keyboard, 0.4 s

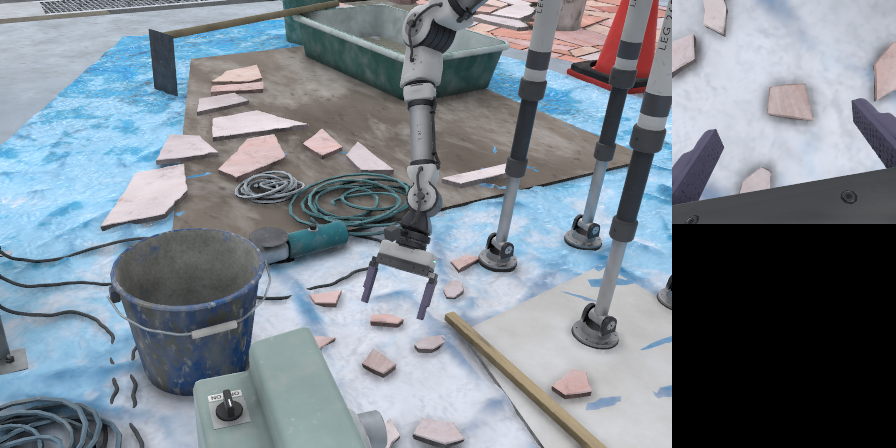R 140 794 1109, -27 80 -53, -89 1 46, 110. Camera 917, 2 48 88, 100 -3 0

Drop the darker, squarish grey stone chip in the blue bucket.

> f26
